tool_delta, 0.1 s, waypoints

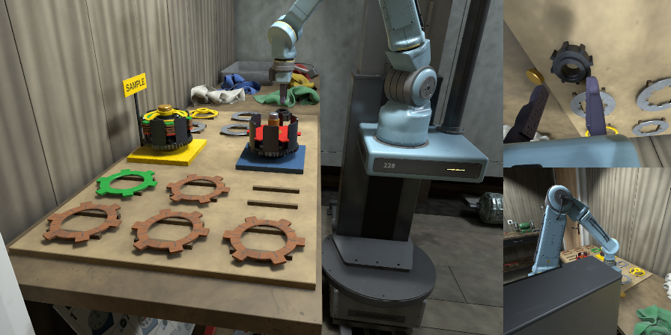R 97 260 1107, 0 100 0, -17 0 -98, 49. Base. Camera 343, 0 41 91, 100 0 0

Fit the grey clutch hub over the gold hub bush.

R498498535500500499500
